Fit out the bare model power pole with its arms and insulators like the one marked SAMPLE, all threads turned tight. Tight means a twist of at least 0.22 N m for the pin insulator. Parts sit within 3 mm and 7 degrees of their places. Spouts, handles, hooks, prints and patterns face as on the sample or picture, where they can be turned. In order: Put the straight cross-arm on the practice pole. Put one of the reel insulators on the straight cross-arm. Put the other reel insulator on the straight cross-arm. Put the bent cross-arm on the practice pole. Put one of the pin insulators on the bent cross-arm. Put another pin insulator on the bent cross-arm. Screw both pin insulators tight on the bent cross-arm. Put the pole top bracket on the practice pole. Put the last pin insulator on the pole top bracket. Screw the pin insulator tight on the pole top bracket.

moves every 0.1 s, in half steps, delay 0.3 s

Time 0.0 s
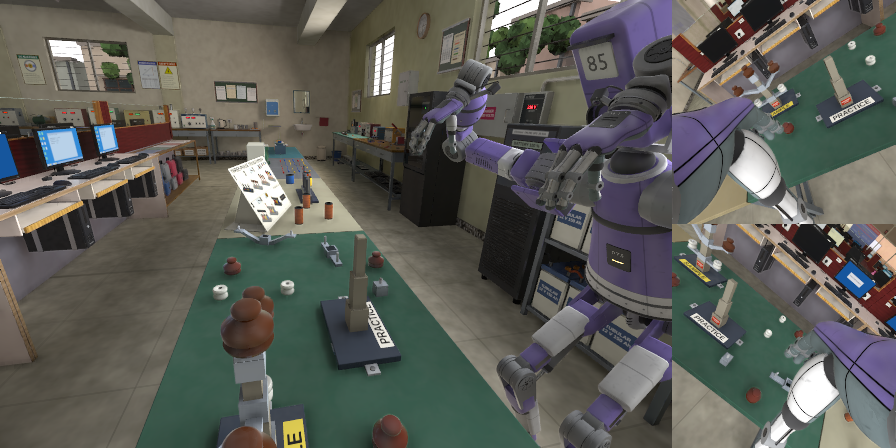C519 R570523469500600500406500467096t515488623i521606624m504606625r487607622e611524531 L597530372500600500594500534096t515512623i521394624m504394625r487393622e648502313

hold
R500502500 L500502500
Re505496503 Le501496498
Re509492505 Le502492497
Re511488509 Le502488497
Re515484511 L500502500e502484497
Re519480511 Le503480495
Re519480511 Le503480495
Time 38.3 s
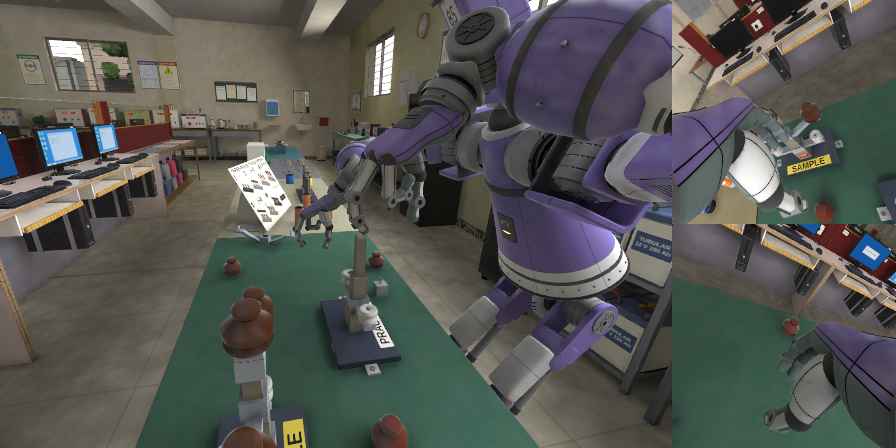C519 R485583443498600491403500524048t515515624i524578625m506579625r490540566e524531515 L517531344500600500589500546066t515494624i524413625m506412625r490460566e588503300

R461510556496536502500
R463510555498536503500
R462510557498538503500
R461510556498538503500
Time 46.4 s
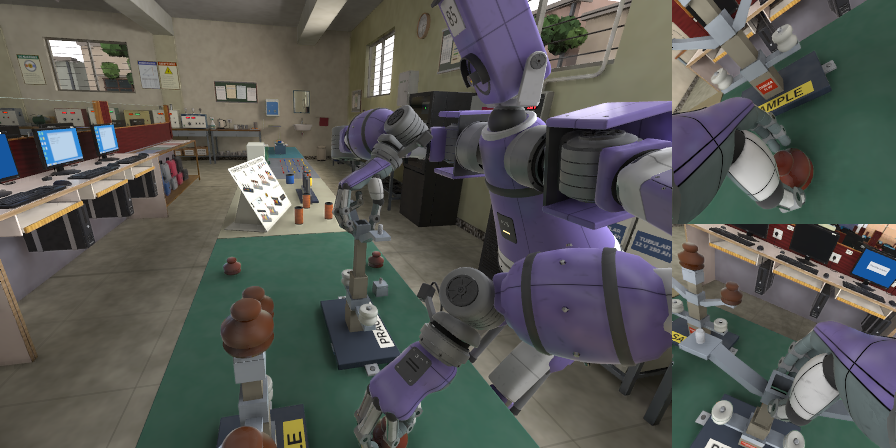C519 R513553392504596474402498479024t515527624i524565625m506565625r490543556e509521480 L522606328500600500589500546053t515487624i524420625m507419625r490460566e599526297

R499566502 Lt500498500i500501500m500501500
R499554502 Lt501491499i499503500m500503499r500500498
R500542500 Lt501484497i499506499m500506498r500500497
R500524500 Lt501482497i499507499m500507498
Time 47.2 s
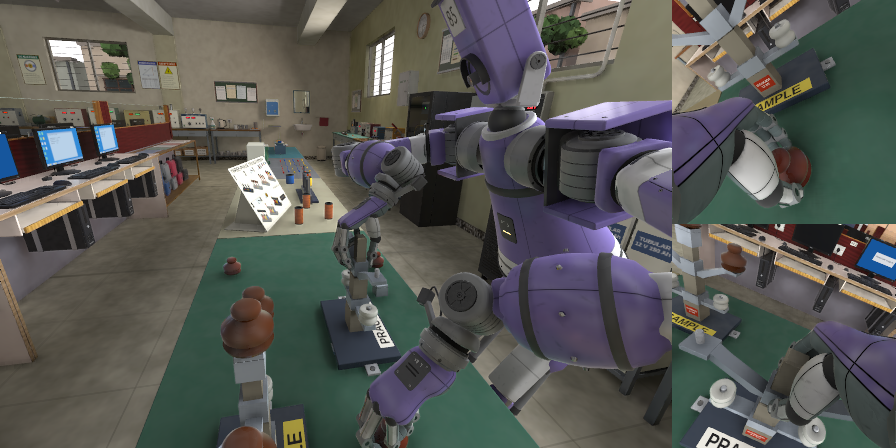C519 R513573392504596474402498479024t515526624i524565625m506565625r490543556e510532481 L522607328500600500589500546044t515483624i524424625m506424625r490460563e598527297

hold
Rt501513497i499494498m499493497 L499494502
Rt500504499i500498499m500497499 L498470503r500499498
R500498500t500499500i500501500m500501500 L497440510
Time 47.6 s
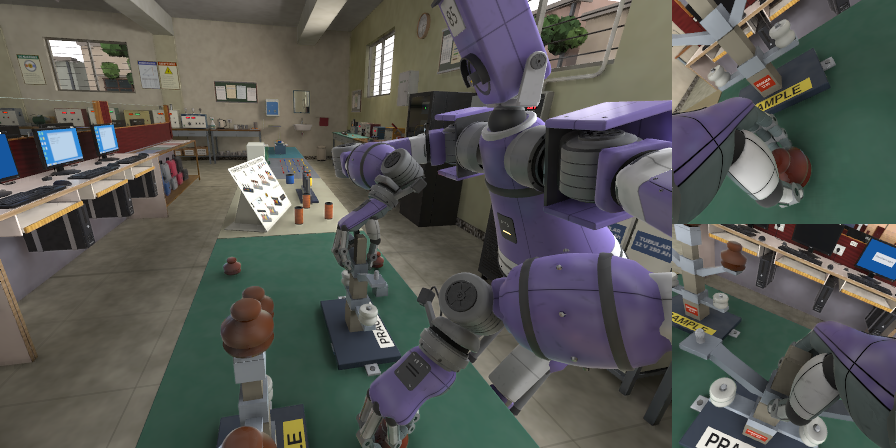C519 R513573392504596474402498479024t515526624i524565625m506565625r490543556e510533481 L522607328500600500589500546043t515483624i524425625m506425625r490460560e598527297

R500492500t500499500i500501500m500501500 L492414526500498500500
R500482500t500498500i500502500m500502500 L488402541r500499498e481474501
R500460500t500498500i500503500m500502500 L485402549500498500500e466472503
R499436502502500501500t500495500i500506500m500507500r500499502 L484408551500496500500
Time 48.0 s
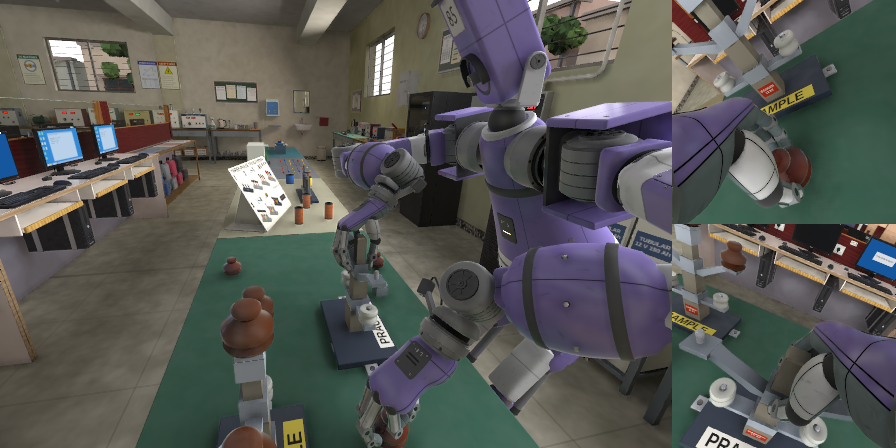C519 R513573392504596474402499479026t515525624i524566625m506566625r490543556e510533481 L521601329500600500589500546043t515483624i524425625m506425625r490459558e600525297

R489412507504496500500t500490500i500511500m500512500r500499505e494440503 L486434548
R474408517506494501500t500486500i500515500m500515500r500499505e498434520 L489464535
R450430534506494501500t500486500i500515500m500514500r500499505 L493484519
R428468548506494501500t500491500r500499505
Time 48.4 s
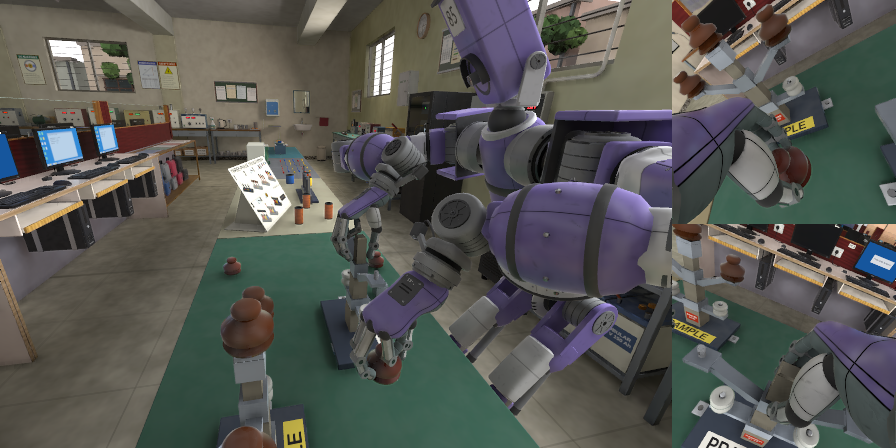C519 R513565392504596474402498479032t515522624i524569625m506569626r490543556e509528481 L519581339500600500588500548043t515483624i524425625m506425625r490458556e594520298

R418506559506494501500r500499505
R414530561506494501500 L499500502
R419544557506494501500
R416548557506494501500
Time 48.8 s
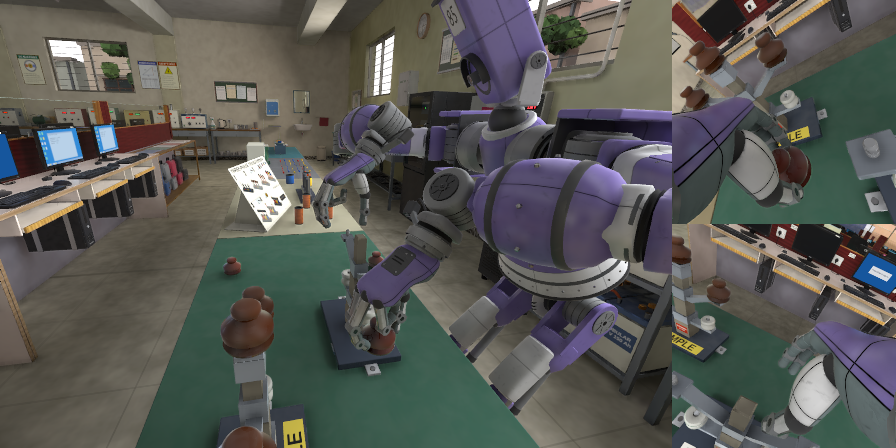C519 R503551399504598479403499475064t515507625i524586625m506586626r490541562e510519489 L517576344500600500588500548043t515483624i524425625m506425625r490458556e589519299

R417548556506492501500e520512542
R419548557507492504500
R419546557507494504500
R419548557505494503500
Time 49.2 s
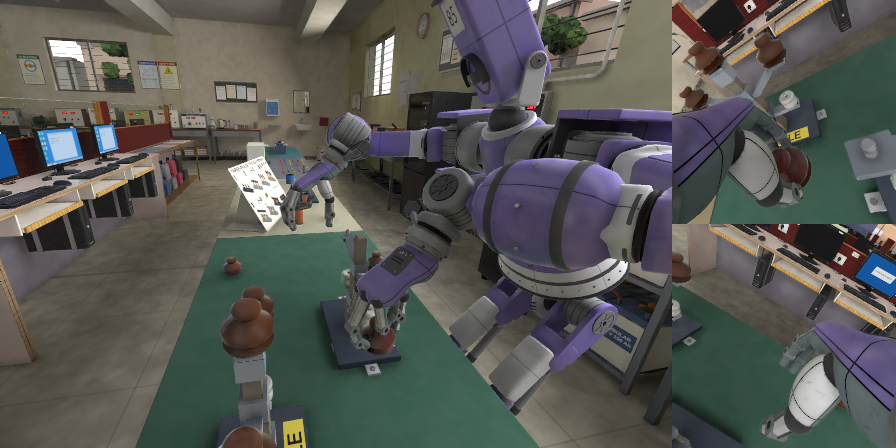C519 R485559412505599484405500470067t515506624i524587625m506587626r490541566e515524502 L517576344500600500588500548043t515483624i524425625m506425625r490458556e589519299

R419548557505494503500
R420546555505494503500
R419546557507494504500
R419546557507494504500e496508491
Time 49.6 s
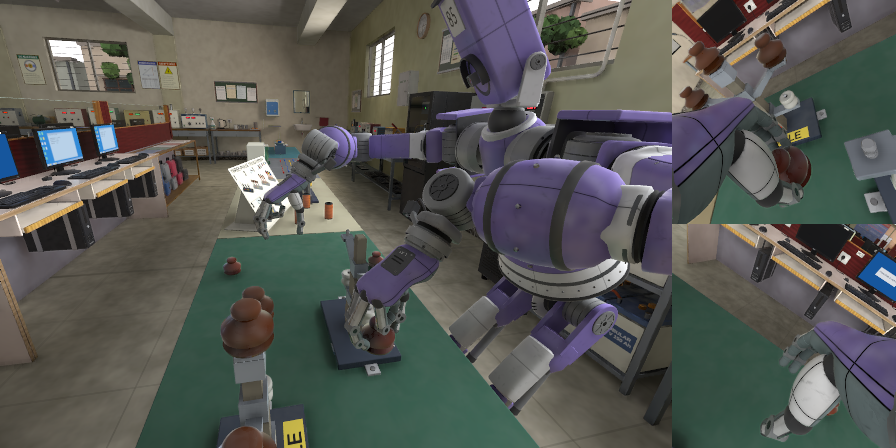C519 R467569424504599489406500465067t515506624i524587625m506587626r490541566e519527508 L517576344500600500588500548043t515483624i524425625m506425625r490458556e589519299

R419548557507494504500e490510481 L500498500
R417548556505494503500e491512476
R420548555505494503500
R422544554507494504500
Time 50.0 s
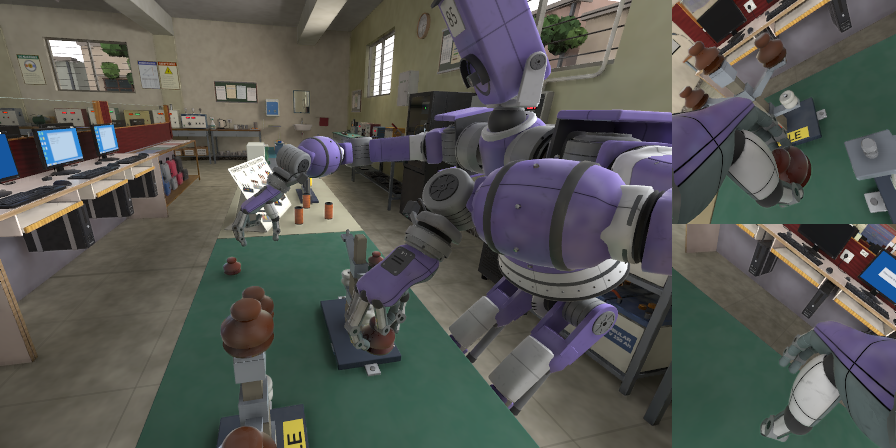C519 R449579437503600494408500460067t515506624i524587625m506587626r490541566e519529508 L517576344500600500588500548043t515483624i524425625m506425625r490458556e589519299

R432538546507496504500
R449530533505496503500
R472516516
hold
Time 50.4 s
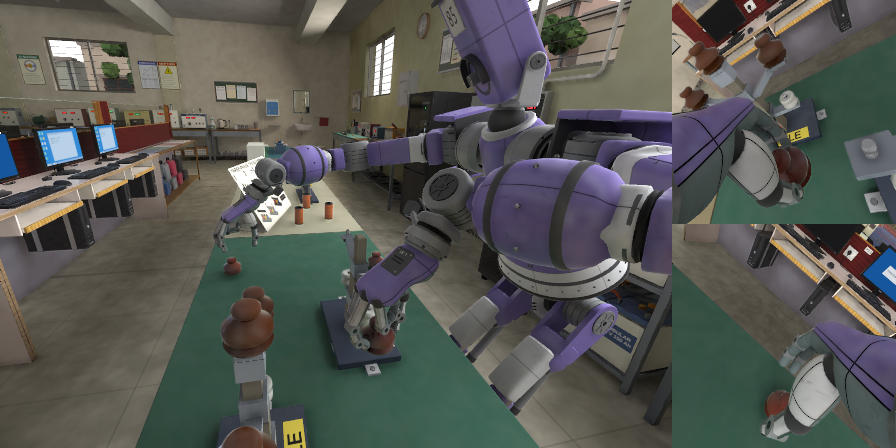C519 R432590449501600498410500456067t515506624i524588625m506587626r490541566e516533500 L517576344500600500588500548043t515483624i524425625m506425625r490458556e589519299

R499500502
hold
hold
R501524498t500503500i500497500m500497500 L498470503
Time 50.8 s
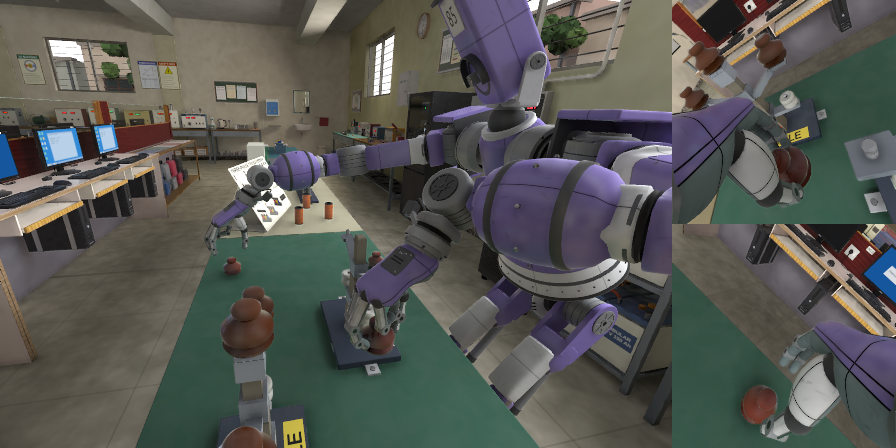C519 R425594454500600500411500454067t515506624i524587625m506587626r490541566e514535493 L517576344500600500588500548043t515483624i524425625m506425625r490458556e589519299

R502548501t500505500i500495500m500495500 L497440510
R502558501t500505500i500495500 L487422527
R500552500t500505500i500495500m500495500 L478416545e442460520
R498538499t500504500i500495500m500495500 L467424564e419456532
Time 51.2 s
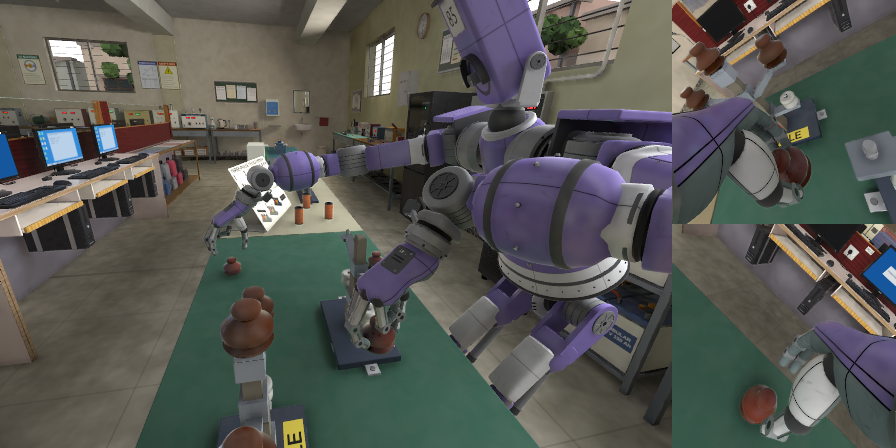C519 R425595454500600500411500454066t515506624i524587625m506587626r490541566e514536493 L517574344500600500588500548043t515483624i524425625m506425625r490458556e589518299

R500522500t500504500i500495500m500495500 L460440576e408458544
R500510500t500504500i500495500m500494500 L457456586
R500504500t500504500i500495500m500494500 L459468587
Rt500504500i500495500m500494500 L464476574
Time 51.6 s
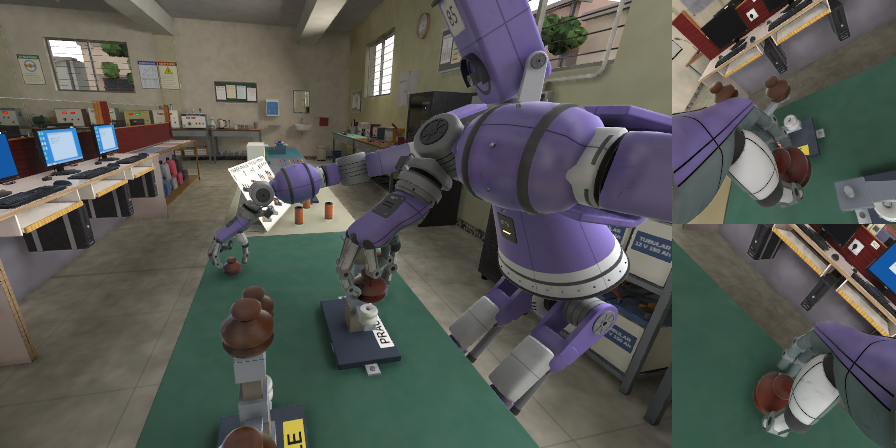C519 R425606454500600500411500454053t515512624i524581625m506580626r490541566e514541489 L513557353500600500588500548043t515483624i524425625m506425625r490458556e578511302

Rt500500499i500499500m500499500 L472484556
Rt500507499i500498500m500497499r500500499 L484490532
Rt501514498i499495499m500494498r500500497 Lt503482497m499509498r500499500
Rt501519497i499493498m500492497
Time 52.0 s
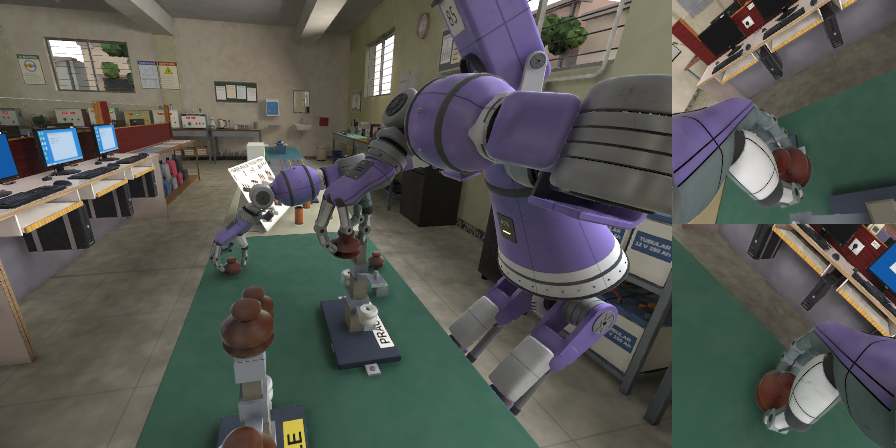C519 R425607454500600500411500454046t515515625i524575625m506575626r490541566e514542488 L504550371500600500588500548043t515483624i524425625m506425625r490458556e559505314

R500496500r500500497
R504474498500494500500t501518497i499491498m500491497r500500497
R510450494500486500500i499491499 Lt500481497
R525438485499474502500r500500497
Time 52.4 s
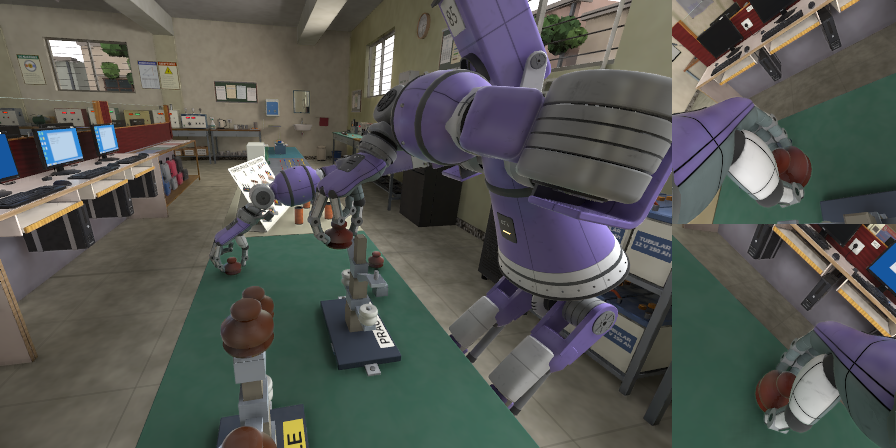C519 R425607454500600500411500454044t515516624i524575625m506574625r490541563e514542488 L502549375500600500588500548043t516483624i524425625m506425625r490457556e555504318

R539436476500466500500t501518497r500501497
R549438471498462499500e510474543
R552446470498462499500r500501497e508476535
R555448469500462500500
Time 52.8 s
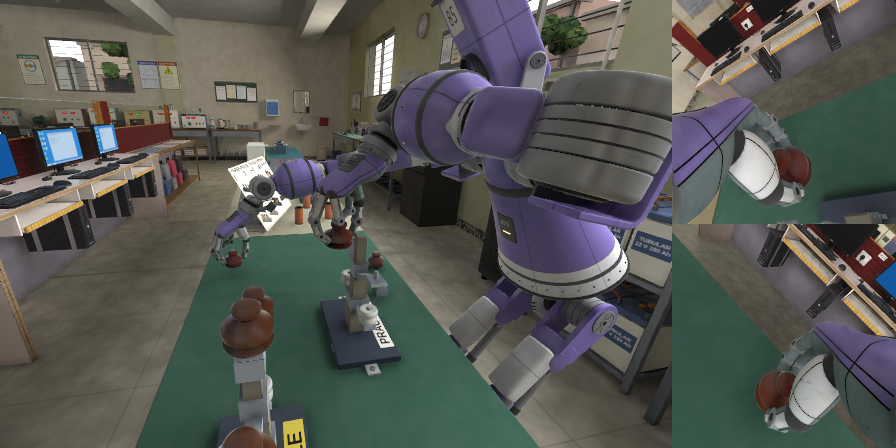C519 R427600452500600500416500446043t515516624i524575625m506574625r490541560e515539494 L502549375500600500588500548043t516483625i524425625m505425625r490457556e555504317

R557446466500460500500
R556448468499460497500r500501499
R556448468499460497500
R555450465498460499500
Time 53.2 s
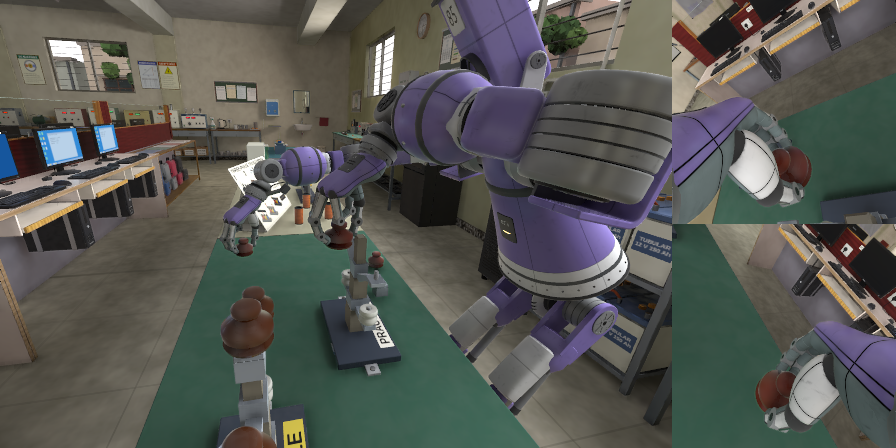C519 R438587446499600500434500424043t515516624i524575625m506574625r490542557e517534502 L502549375500600500588500548043t516483625i524425625m505425625r490457556e555504317

R555450465498462499500 Lt499482497
R556448468501462498500
R556448468501462498500
R554450467500460500500e494480494
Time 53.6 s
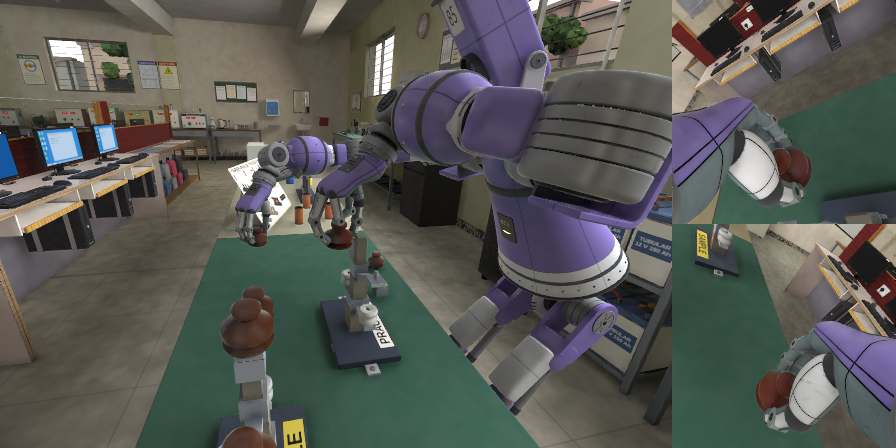C519 R450577439499600500459500409043t515516624i524575625m506574625r490543556e518531505 L502549375500600500588500548043t516483625i524425625m505425625r490457556e555504317

R554450467498462499500e492478491
R556448468499462497500
R556448468501462498500
R554452467500462500500 Lt502481497
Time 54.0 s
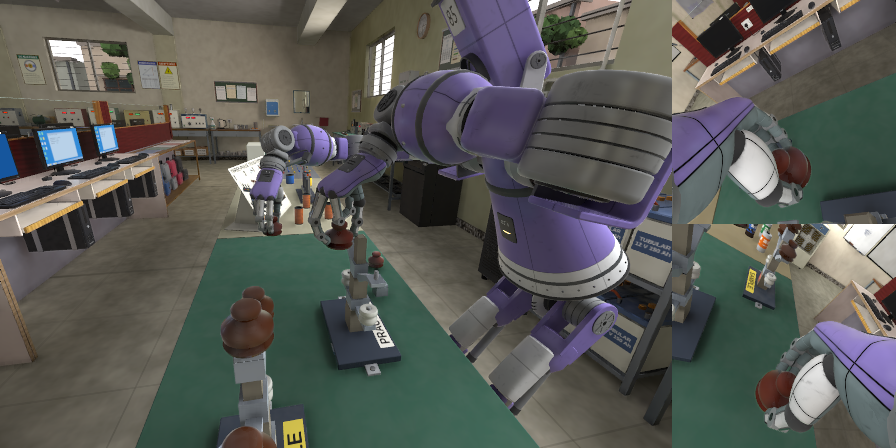C519 R462566432499600500486500401043t515516624i524575625m506574625r490543556e517528504 L502549375500600500588500548043t514483625i524425625m505425626r490457556e555504317

R553452468500462500500
R547458472501468498500
R534468481501476498500
R518482489
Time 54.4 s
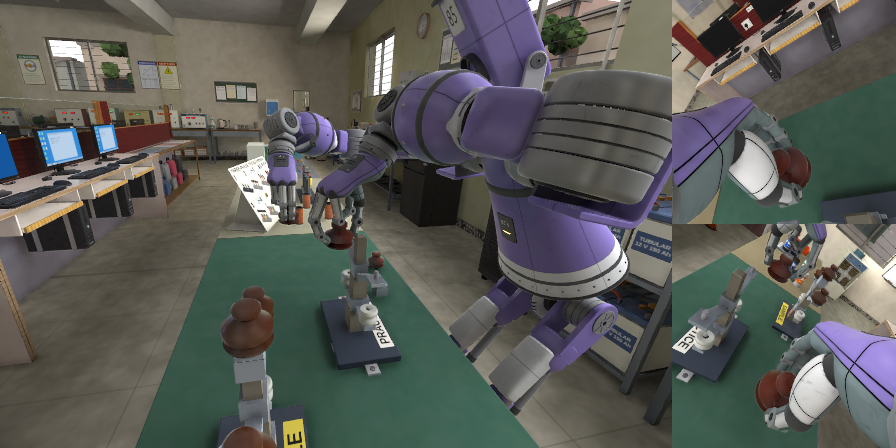C519 R474556425499600500515500401043t515516624i524575625m506574625r490543556e515524501 L502549375500600500588500548043t514483625i524425625m505425626r490457556e555504317

R506492497498496499500
hold
R500500500
hold
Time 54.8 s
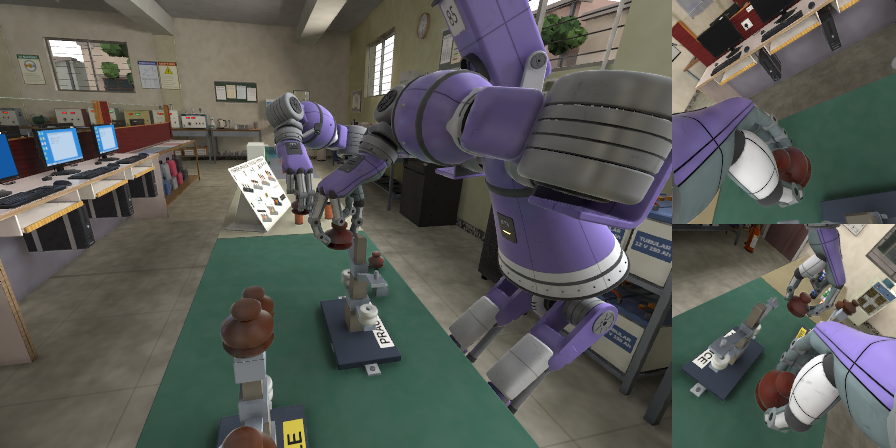C519 R481549421500600501533501405043t515516624i524575625m506574625r490543556e513522497 L502549375500600500588500548043t515483625i524425625m505425626r490457556e555504317

B497504497
B494510491
L504498498500498500500 B490517485
B487523480
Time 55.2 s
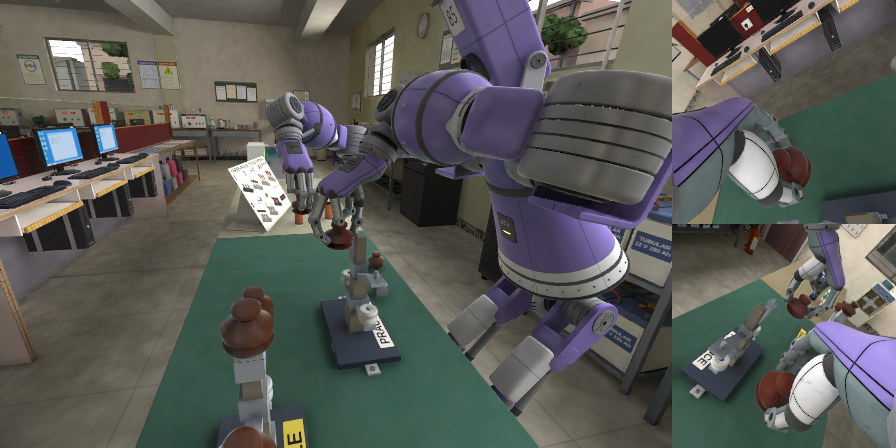C519 R481549421500600500533500406043t515516624i524575625m506574625r490543556e513522497 L502549375500600500588500548043t515483625i524425625m505425626r490457556e555504317

B483528476
B481532473
B480534471
B481535470
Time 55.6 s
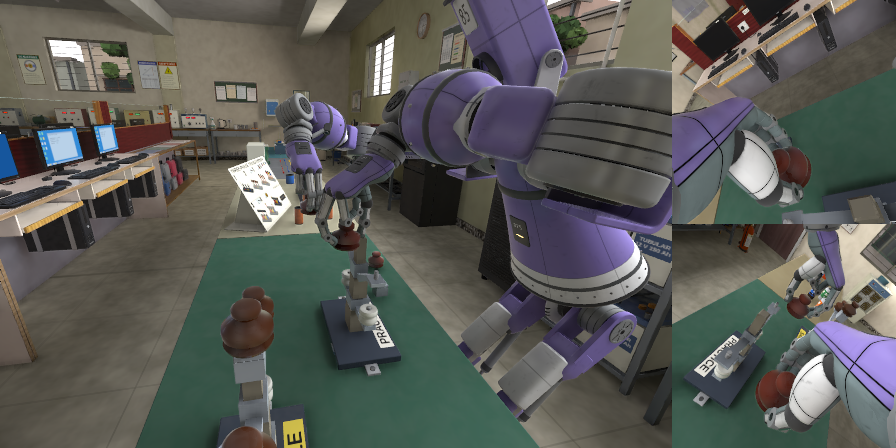C519 R487549420500600500528500404043t515516624i524575625m506574625r490543556e521522496 L506549373500600500589500545043t515483625i524425625m505425626r490457556e556504314

B481534470
B482532473
B484528476
B487523480
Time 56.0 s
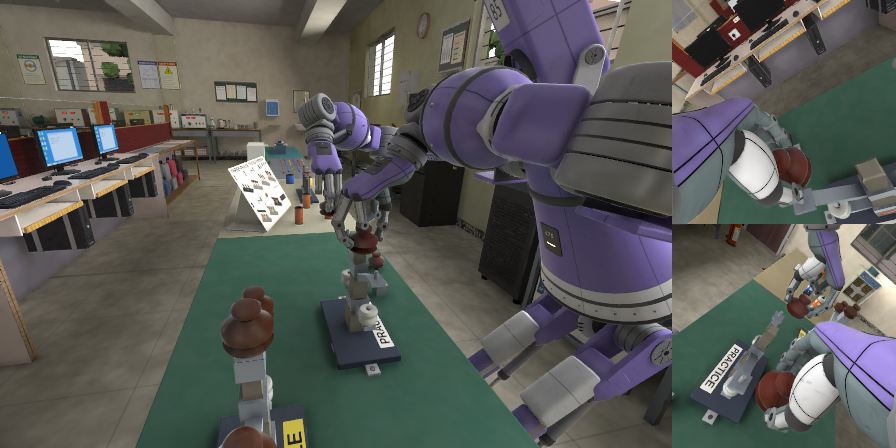C519 R499549419500600500520500402043t515516624i524575625m506574625r490543556e539522491 L513549370500600500593500537043t515483625i524425625m505425626r490457556e557504307

B490516486
B494509492
hold
Rt500518497m500491498
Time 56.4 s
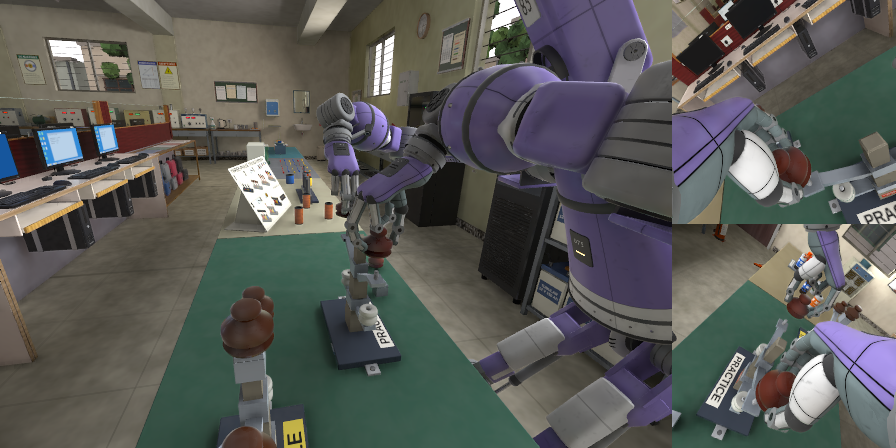C519 R507549416500600500513500401043t515516624i524575625m506574625r490543556e553522486 L518549367500600500595500530043t515483625i524425625m505425626r490457556e558504301

hold
hold
hold
R499522497501500498500 L500524500
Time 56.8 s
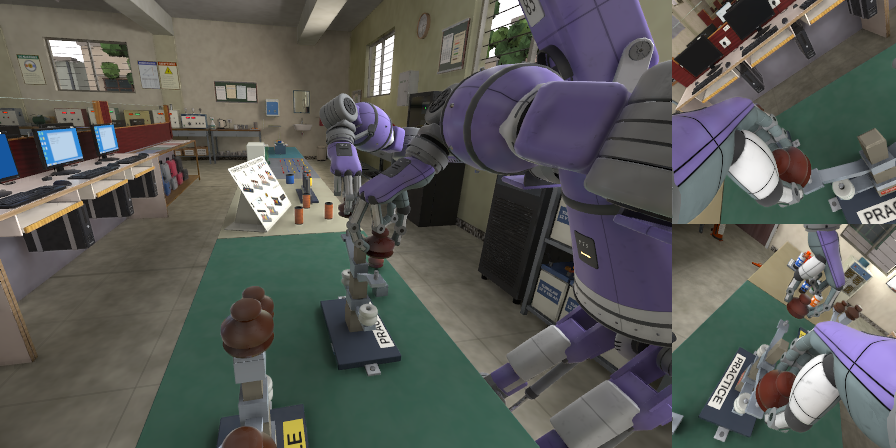C519 R508549417500600500512500401043t515516624i524574625m506574625r490543556e556522485 L519549367500600500596500529043t515483625i524425625m505425626r490457556e558504300

R498544496 L498546499498500499500
R499540497501500498500 L498538499
R501520498 L500520500
R502512501 L500512500
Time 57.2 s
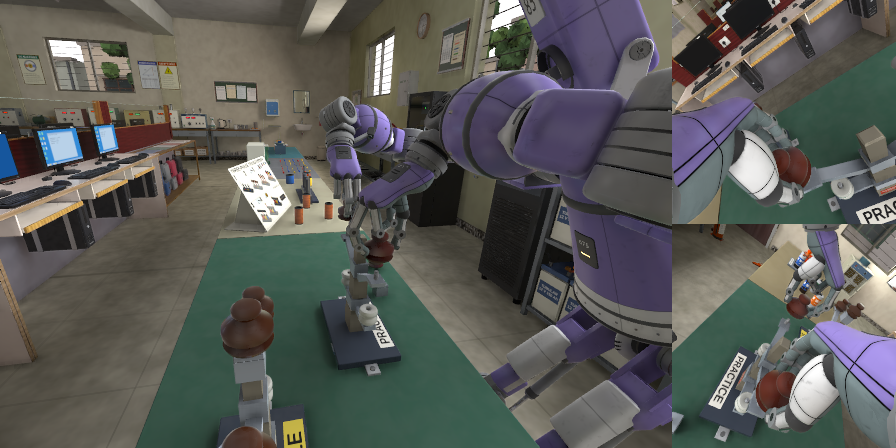C519 R508552416501600500512500401043t515516624i524574625m507574625r490543556e555523485 L519552367500600500596500530043t515483625i524425625m505425626r490457556e558505300

R500512500 L500512500
R500512500 L500512500
R500512500 L500512500
hold
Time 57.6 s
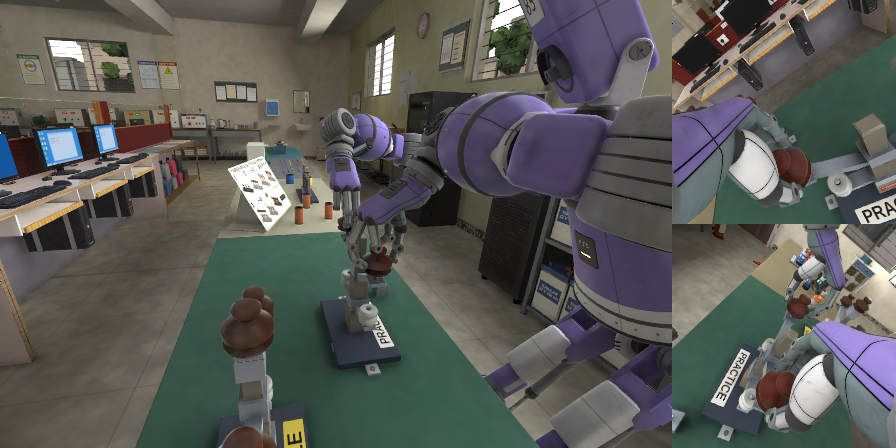C519 R508557416501600500512500401043t514516624i524574625m507574625r490543556e556526485 L518557367501600499596500530043t515483625i524425625m505425626r490457556e557509300

hold
L500504500
hold
R500502500501502498500 L500504500500504500500
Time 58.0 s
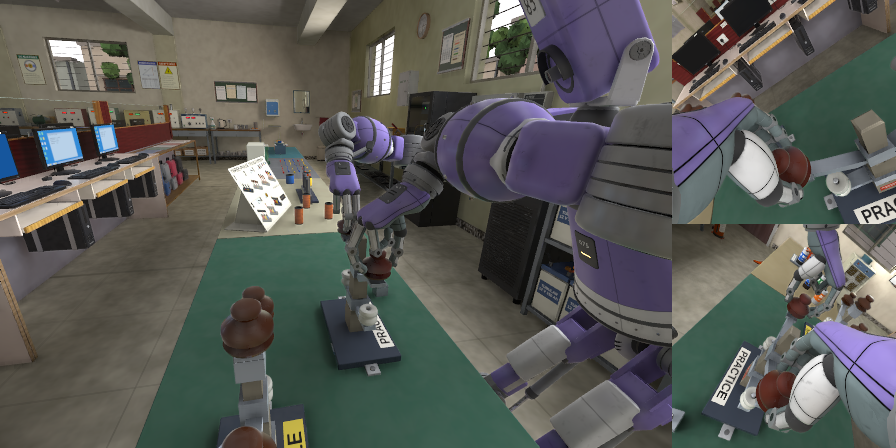C519 R508559416501600500512500401043t514516624i524574625m507574625r490543556e556527485 L518559367500600500596500530043t515483625i524425625m505425625r490457556e557510300

R500502500501518498500 L500504500500520500500
R500504500500540500500 L500504500499542497500e525502466
R499504502502570501500e532492544 L502504501499570497500
R497504501502594501500t503518497m499491498 L503504499501594498500
R499504502502606501500 L503506499503606499500
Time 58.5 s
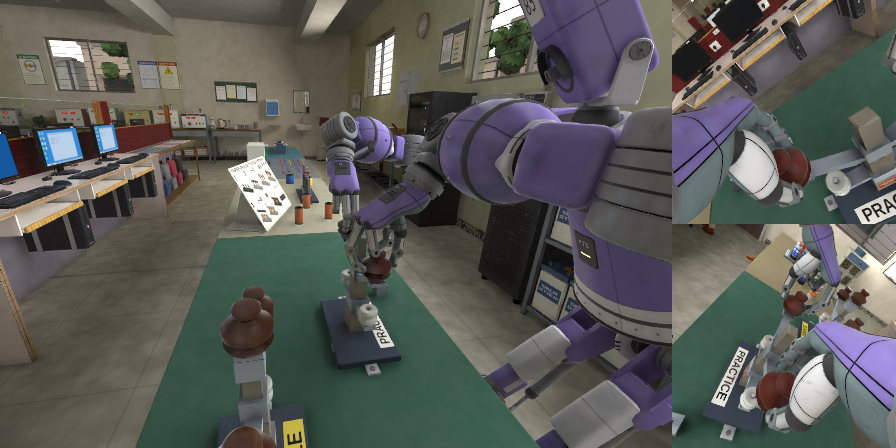C519 R508559416502600501503501400043t514516624i524574625m507574625r490543556e557527485 L518559367500600500598500520043t515483625i523425625m505425625r490457556e558510299

R500504500500604500500 L501506498503604499500t500481496i499509499m501508498
R500504500500596500500 L500504500501596498500
R499504502502596501500e488484489 L500504500501596498500e507510492
R499504502502596501500 L501504498503596499500
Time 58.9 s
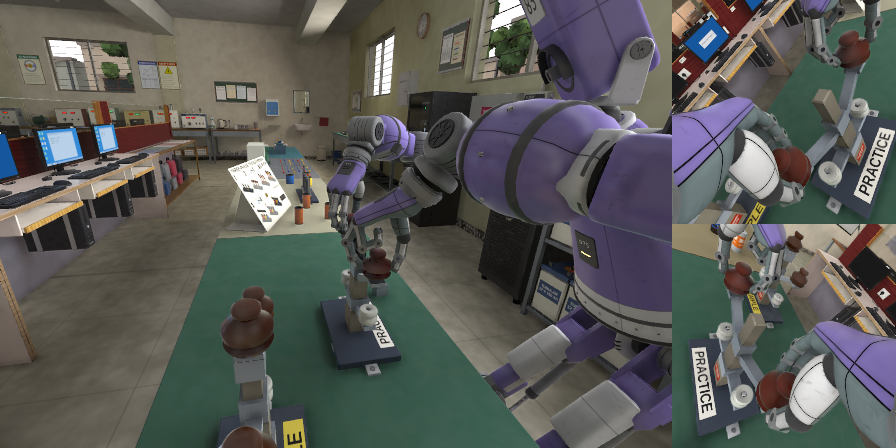C519 R508559416502600501440502420043t514516624i524574625m506574625r490543556e563524494 L519559367501600499589499455043t516483625i524425625m505425625r490457556e568512288

R499504502502596501500 L501504498503596499500
R500504500503598499500 L500506500501598498500
R500504500503606499500e449488424 L500504500501606498500e449516549
R500504500503608499500e450460418 L500504500501610498500
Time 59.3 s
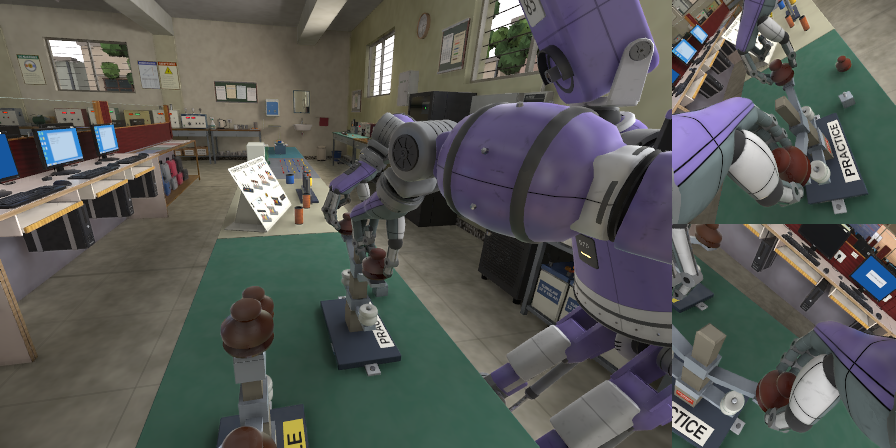C519 R508559416501600500402501478043t515516624i524574625m506574625r490543556e561522492 L519559367501600499539499408043t515482624i524424626m506425625r490457556e571515285

R500504500503608499500e458432413 L500504500501610498500
R500504500503610499500e467418409 L500504500501610498500
R502504501503608499500 L500504500501608498500
R502502501503584499500 L502504501498584499500
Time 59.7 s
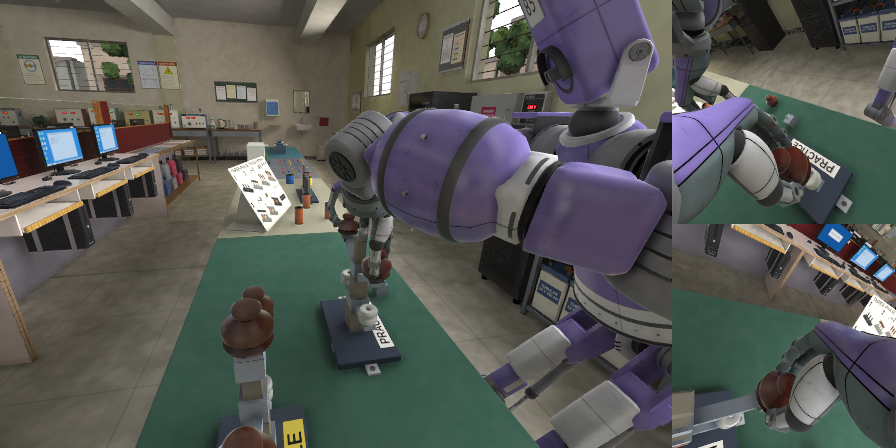C519 R508559416501600499415502552043t514516624i523574625m506574625r490543556e552518478 L519559367500600499463500407043t515483624i524425626m506425625r490457556e561518295

R500502500503538499500e498452464 L499504502498538499500e484500532
R500502500
hold
Rm500492498 Lt500483497
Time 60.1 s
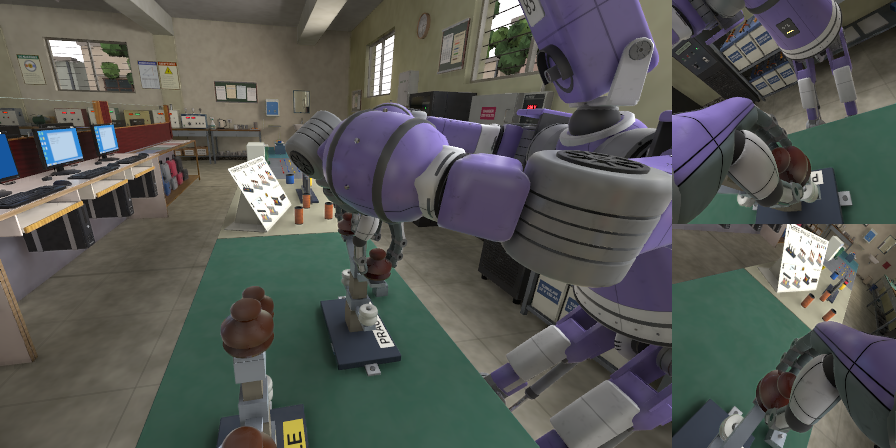C519 R508559417501600500464501593043t514516624i524574625m506574625r490543556e546508462 L519559367501600499414500448043t515483624i524425626m506425625r490457556e550519311

R500504500t501508499i500496499m500496499 L502504501t500492499i499504499m500504499
R500504500501496498500t501500500i500501500m500501500e502494501 L500504500500498500500t500501500i500499500m499500500
R497504501501486498500t500499500e508476507 L500504500500486500500m500499500
R498504499498470499500t500499500i500502500m500502500e513460510 L500504500500470500500t500501500i500498500m500498500
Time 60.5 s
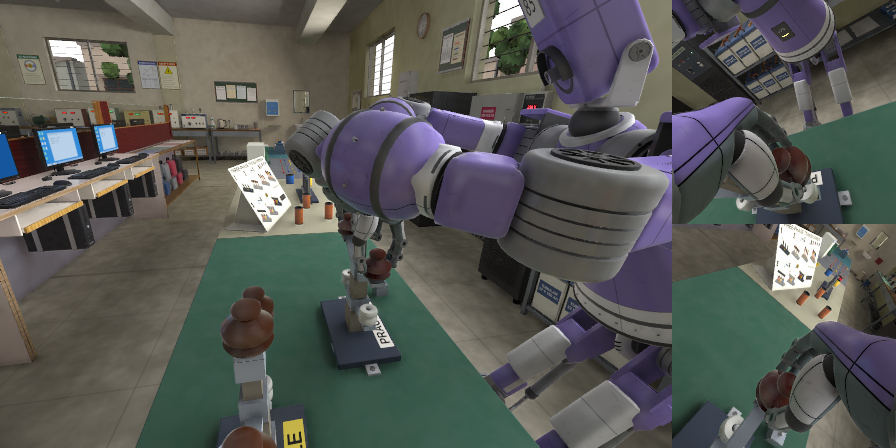C519 R508559417501600500466500594043t515516624i524574625m506574625r490543556e546502460 L519559367501600499414500449043t515483624i524425626m506425625r490457556e550518312

R500502500498444499500t499498500i500502500m500502500e520460533 L500504500500444500500t500502500i500498500m500498500
R500500500498414499500t499497500i500503500m500504500 L499502502500416500500t500503500i500497500m500497500
R498500499498396499500i500506500m500507500r500499504 L500500500500396500500t500504500i500495500m500495500r500502504
R501500498497390501500t500498500i500505500r500499505 L500500500500388500500r500503506e561492420
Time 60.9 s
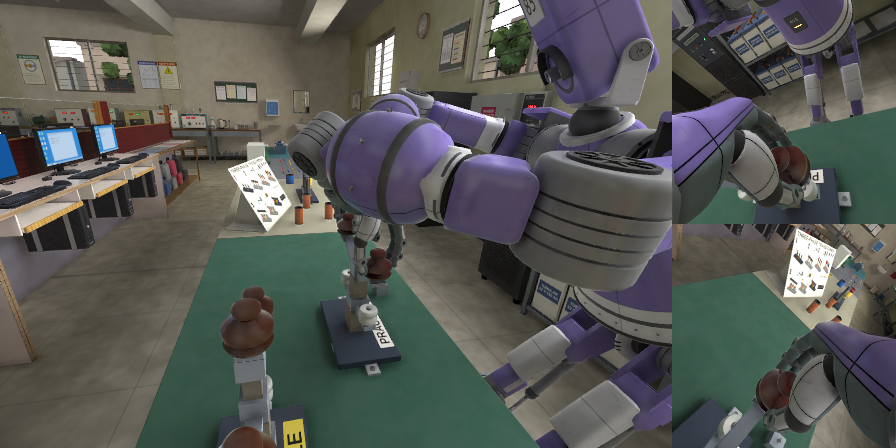C519 R508560417502600500451500587047t515514624i524577625m506575625r490543556e548497461 L519560367501600499423500436047t515485624i524422625m506422625r490457556e551519309

R501498498497394501500r500499506 L500498500500392500500r500503507
R500498500497392501500i500501500r500499506 L500498500499392502500r500501506
R499498502498398499500i500499500r500499505e546520573 L500498500501398503500i500501500r500500504
R499500502498404499500 L500500500502404501500
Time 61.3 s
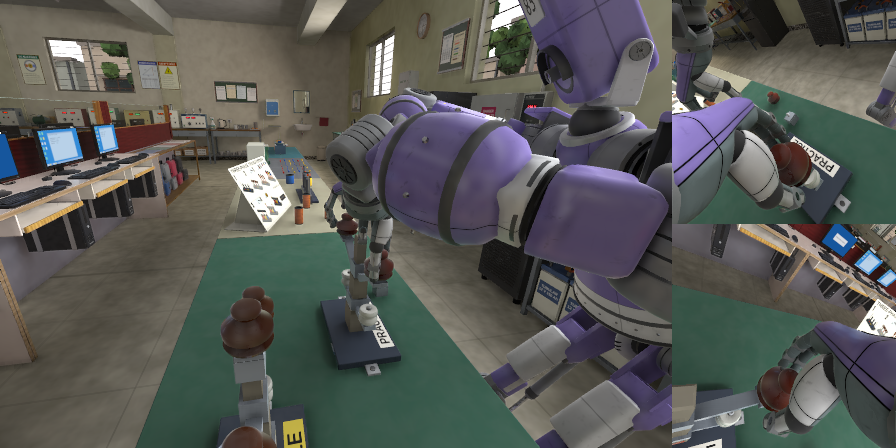C519 R508560416502600501405502530056t515511624i524583625m506582625r490542560e554496477 L518560367501600498487499401055t515488624i524418625m506418625r490459560e561519294

R497500501497410498500 L500500500502408501500r500500501
R497500501497412498500 L500500500500410500500r500500501
R497498501496414500500e506522513 L499498502500412500500e486480513
R497500501497414501500r500500501 L499498502499414502500
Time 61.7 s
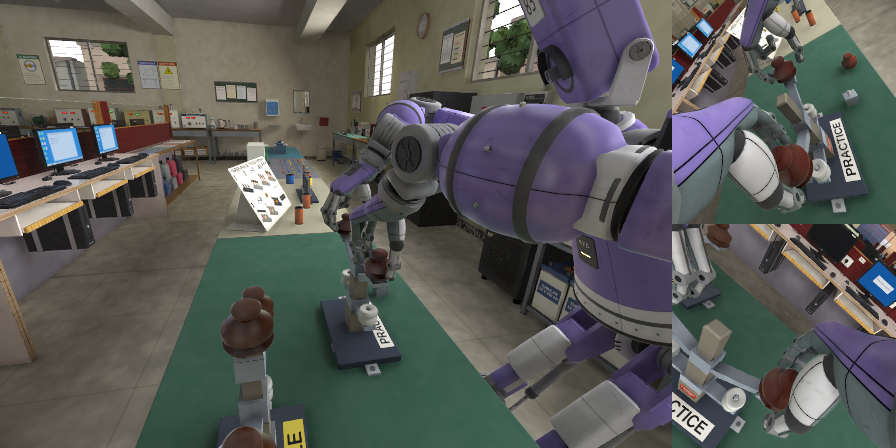C519 R509560416502600502410502457057t515511624i524582625m506583625r490541565e563500492 L519560367501600499557498418056t515489624i524418625m506417625r490460565e571514285

R500500500498414499500 L498500499499414502500
R500500500498408499500 L498502499500408500500
R500502500498400499500 L497500501500400500500e439484573
R500502500497392501500 L499500502497392501500
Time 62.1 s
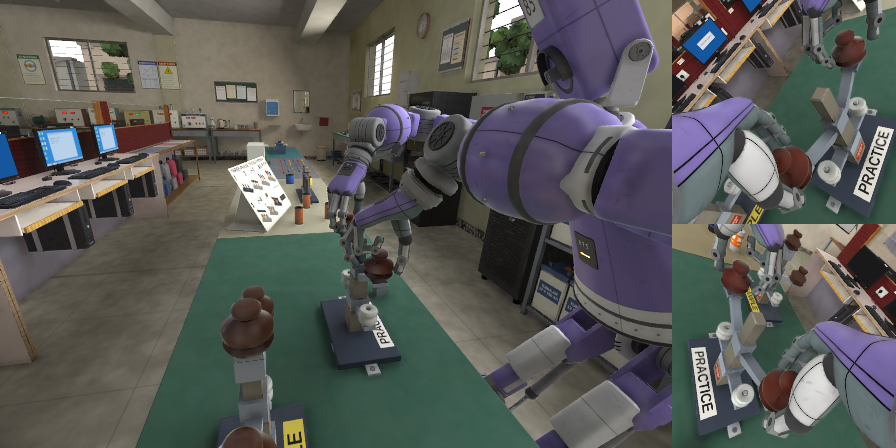C519 R508559416502600501453501412057t515511624i524582625m506583625r490541566e565506495 L519559367501600499595499469056t515489624i524418625m506417625r490460566e569511287

R500500500497390501500 L500500500497390501500
R500500500498390499500 L502502501498390499500
R501500498500392500500e450498395 L503502499498392499500e475400599
R501500498500388500500 L503502499497390498500e491360608
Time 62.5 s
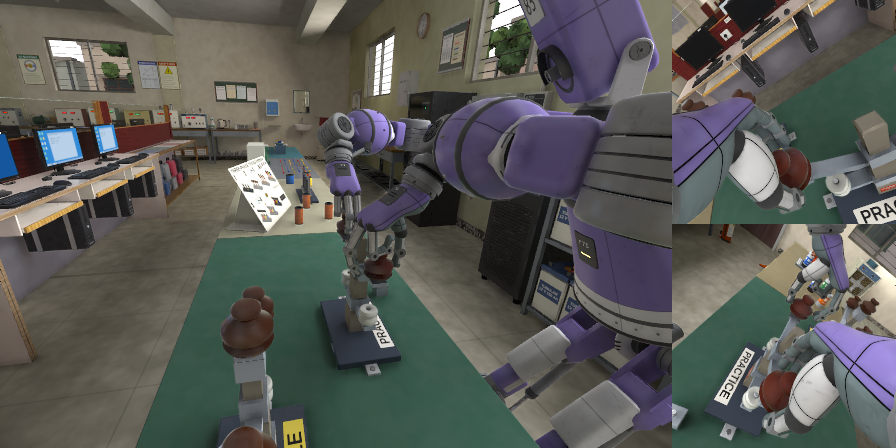C519 R508559416501600500526500404057t515511624i524582625m506583625r490541566e556514486 L518559367500600500590500543056t514489624i524418625m506417625r490460566e557508301

R502500501501390503500e468482391 L500494496497386501500e502396600
R500500500502414501500e481478417 L500498500500412500500e501446574
R498498499502458501500 L497498501500456500500
R500498500503488502500
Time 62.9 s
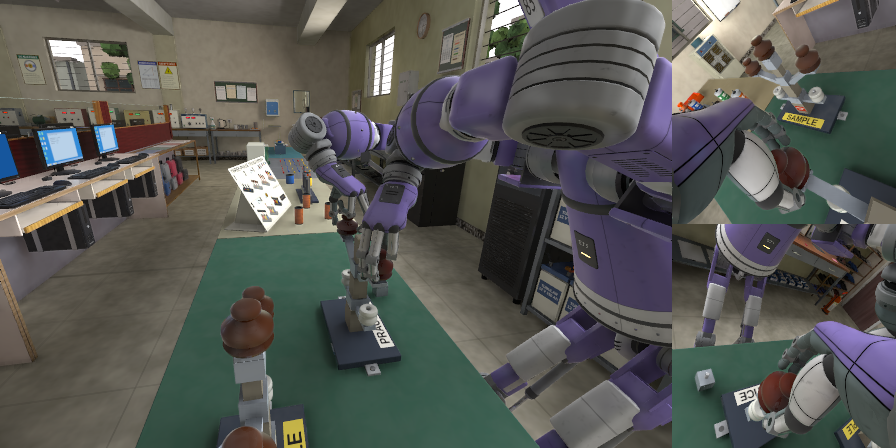C519 R509559416502600499588497452057t515511624i524582625m506583625r490541566e546515465 L519560367501600499533500595056t514489624i524418625m506417625r490460566e550493321

L502500501
R499500502
R497500501500502500500t500505500i500495500m501495500 L500500500500502500500t501495500i500505500m500505500
R500500500500504500500 L500500500500504500500
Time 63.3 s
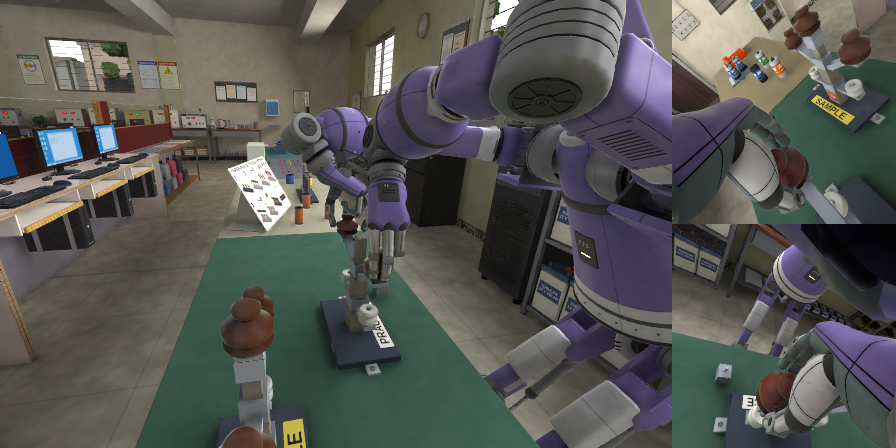C519 R509559416502600500598498480057t515511624i524582625m506583625r490541566e544512455 L519560367501600499503500600056t514489624i524418625m506417625r490460566e550487331

R500502500500506500500t500505500i500495500m500495500 L500500500500506500500t500495500i500505500m500505500
R500502500500508500500t500499500i500495500m500495500 L500500500500508500500t500496500i500505500m500505500
R500500500500518500500i500495500m500495500 L500500500500518500500t500496500i500505500m500505500
R500500500502532501500t500498500i500499500m500495500 L500500500500532500500t500501500i500502500m500502500
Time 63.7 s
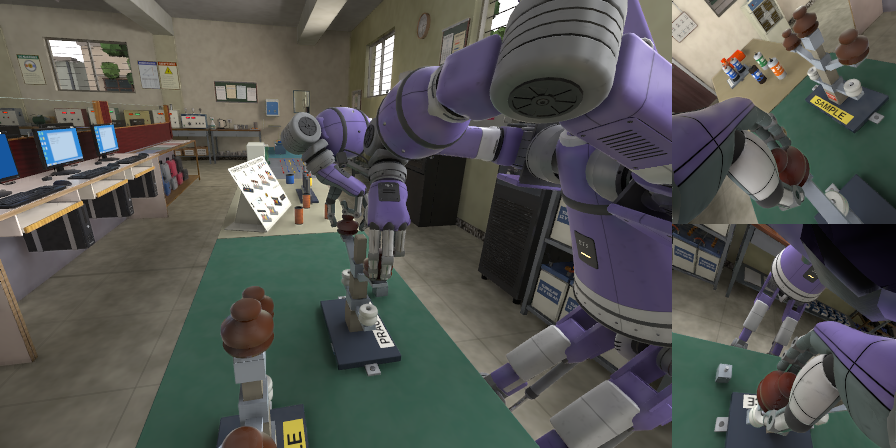C519 R508559416502600500597499478049t515514624i524578625m507578625r490541566e544512455 L519559367501600499505501600048t515485624i524422626m506421626r490460566e550487331

R500500500502556501500t500504500i500499500m500498499 L499500502500556500500t500494499i500503499m500502499r500500499
R500500500500584500500t501512499i500497499m500496498r500500498e523498580 L499502502500584500500t500487498i499505499m500505498r500500497e521484452
R499500502500602500500t501518498i499494499m499494498r500500497 L500502500503602499500t500481497i499508499m500507498
R499500502500608500500t501517498i499493499m499491498 L500500500503608499500t500483497i499508499m500508498r500500497
